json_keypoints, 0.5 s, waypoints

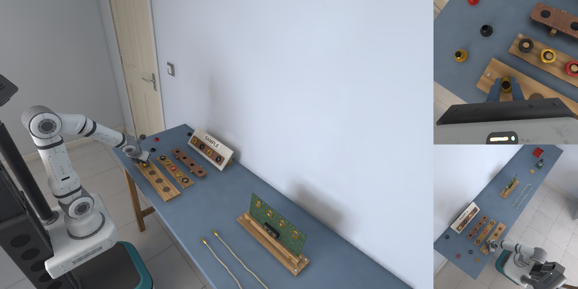R 437 117 39, 40 29 -87, 56 -83 -2, 21. Base. Camera 80 -942 883, 53 64 -56, 78 -63 2
{"arm": {"points": [388.8, 82.8, 143.5, 425.1, 134.4, 39.3, 448.3, 100.1, 38.7]}, "base": [0.0, 0.0, 0.000]}

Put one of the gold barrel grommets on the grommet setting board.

{"arm": {"points": [390.0, 83.5, 138.1, 432.5, 126.3, 33.9, 443.8, 109.7, 33.6]}, "base": [-0.2, 0.0, 0.000]}
